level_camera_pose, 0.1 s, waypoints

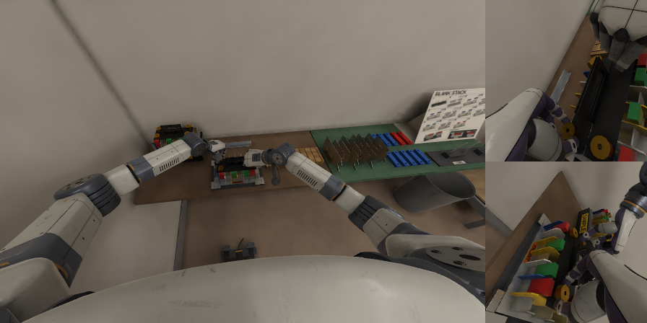R 44 639 454, 1 90 43, -100 -2 7, 10, tips 14 29 124, 15 64 125, 7 44 65, -10 40 58, -22 41 53. L -111 640 495, 0 100 2, -56 2 -82, 10, tips 16 -29 124, 15 -65 125, 6 -44 66, -10 -41 58, -22 -41 53. Base. Head -7 53. Camera 745, 0 80 60, 100 0 0
R511660364501590543400498507010t500500500i500500500m500500500r500500500l500500500 L472660374500600502444502418010t500500500i500500500m500500500r500500500l500500500 B500500500 E500500

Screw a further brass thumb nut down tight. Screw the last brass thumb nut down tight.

R511660364519590539413497548000t502512497i502488496m500501498r500500499 L472660374501600502414502449000t500489497i502513497m500499497r500500499l500499499 E499500
